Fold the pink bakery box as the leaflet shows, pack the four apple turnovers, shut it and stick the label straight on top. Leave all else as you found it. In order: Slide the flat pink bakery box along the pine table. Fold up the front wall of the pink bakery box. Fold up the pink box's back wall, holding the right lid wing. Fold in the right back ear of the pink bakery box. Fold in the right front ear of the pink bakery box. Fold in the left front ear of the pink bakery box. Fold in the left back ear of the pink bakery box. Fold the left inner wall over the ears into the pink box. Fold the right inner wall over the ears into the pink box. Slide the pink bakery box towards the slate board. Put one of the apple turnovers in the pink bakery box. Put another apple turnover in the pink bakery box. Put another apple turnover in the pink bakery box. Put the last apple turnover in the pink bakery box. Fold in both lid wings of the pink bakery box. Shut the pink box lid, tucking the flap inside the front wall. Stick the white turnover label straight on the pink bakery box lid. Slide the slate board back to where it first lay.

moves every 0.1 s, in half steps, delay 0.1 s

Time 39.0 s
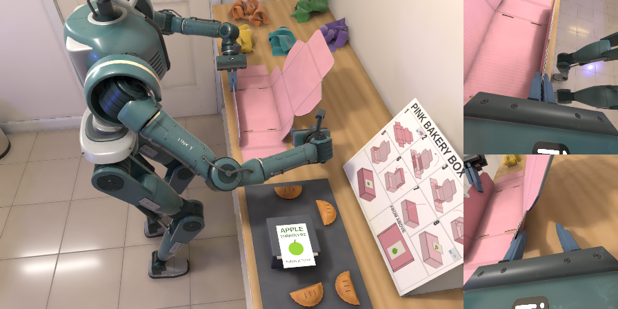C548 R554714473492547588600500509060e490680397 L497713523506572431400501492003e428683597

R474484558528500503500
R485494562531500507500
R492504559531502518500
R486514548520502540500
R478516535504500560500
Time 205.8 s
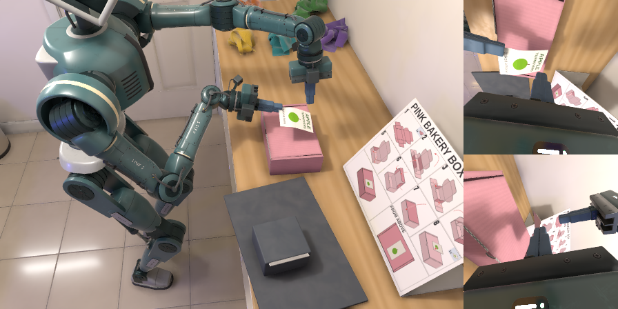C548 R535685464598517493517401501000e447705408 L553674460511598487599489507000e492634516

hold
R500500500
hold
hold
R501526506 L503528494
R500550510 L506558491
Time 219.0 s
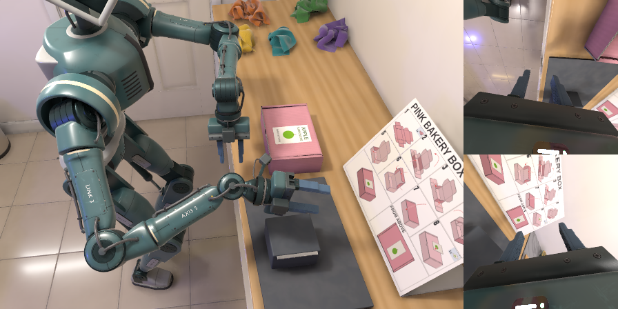C548 R550675372598517493517402500071e429678345 L495694424504597474600495498047e491649513

L490424557511496498500
L492440547510496500500
L494458534
L497478516504500501500
Le502484502
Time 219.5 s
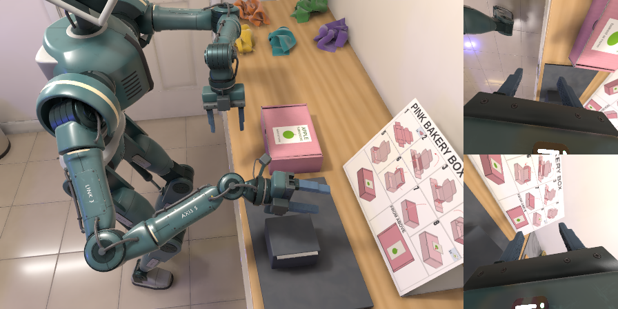C548 R550675372598517493517402501071e429678345 L492677437506598482600494501070e492640521

L500500500
hold
hold
hold
hold
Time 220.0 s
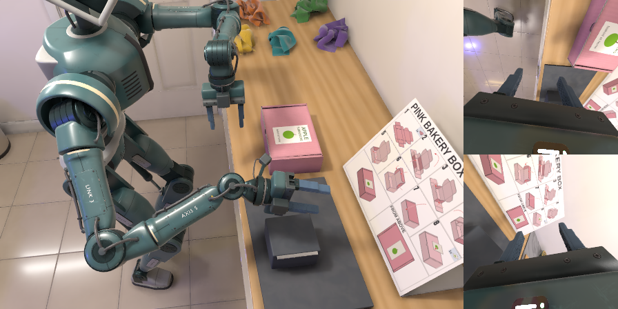C548 R550675372598517493517402501071e429678345 L492676438506598483600494500070e492638521

hold
hold
hold
hold
hold
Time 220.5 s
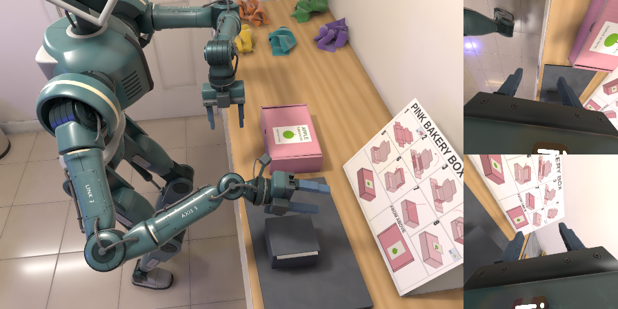C548 R550675372598517493517402500071e429678345 L492676438506598483600494500070e492638521

done
